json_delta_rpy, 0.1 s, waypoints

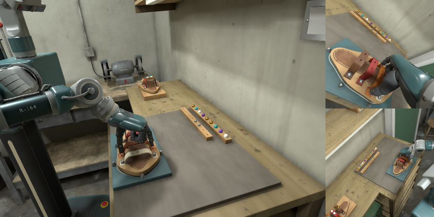R 462 -272 66, 0 -2 -100, 97 24 0, 54, tips 15 0 125, 15 93 126, 6 45 63, -10 42 56, -21 42 51. Base. Camera 560 -780 415, -1 91 -41, 100 -2 -8

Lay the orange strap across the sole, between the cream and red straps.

{"arm": {"position": {"x": 0.1, "y": 0.1, "z": 0.0}, "rotation": {"roll": 0.0, "pitch": 0.1, "yaw": 0.0}, "grip": 0.56, "thumb": {"thumb_x": 0.0, "thumb_y": -0.1, "thumb_z": 0.0}, "index": {"index_x": 0.5, "index_y": 0.5, "index_z": 0.0}, "middle": {"middle_x": 0.0, "middle_y": -0.4, "middle_z": 0.0}, "ring": {"ring_x": 0.2, "ring_y": -0.1, "ring_z": 0.3}, "little": {"little_x": 0.4, "little_y": -0.4, "little_z": 0.6}}}
